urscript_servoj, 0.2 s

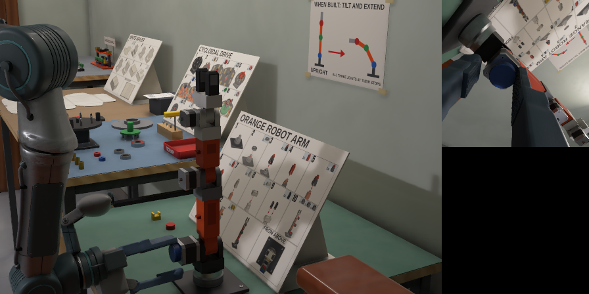R joints 45 94 97 132 101 -128, 544 -251 99, 100 5 6, -8 50 86, 45. Torso joints 300. Base. Camera 192 -1162 567, 43 86 -27, 89 -45 0
servoj([0.7783, 1.6325, 1.6959, 2.2992, 1.7602, -2.2416])
rq_move(128)
set_torso([0.300])
set_base([0.000, 0.000, 0.0000])

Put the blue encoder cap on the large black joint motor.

servoj([0.7726, 1.6264, 1.7182, 2.3113, 1.7723, -2.2510])
set_base([0.000, 0.000, 0.0003])
